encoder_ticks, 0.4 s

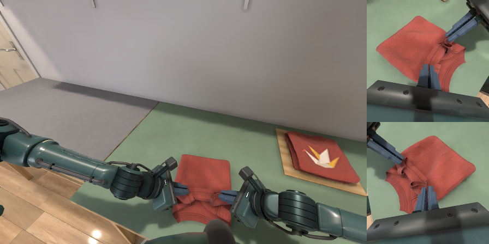R joints 53 55 -89 132 -147 44 24, 356 -68 50, 37 57 -74, 89 -45 10, 5. L joints 75 52 -115 133 20 -38 47, 347 63 54, 38 -58 -72, -88 -46 -10, 4. Torso joints 396. Base. Head 11 39. Camera 113 17 535, 76 15 -63, 20 -98 0
2649,2676,1035,3545,375,2548,2321,5,2900,2644,743,3566,2272,1615,2581,4,396,0,0,2048,2178,2493

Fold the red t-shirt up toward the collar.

2628,2684,1035,3564,345,2555,2334,0,2881,2650,746,3583,2249,1600,2588,0,396,0,0,2048,2178,2493
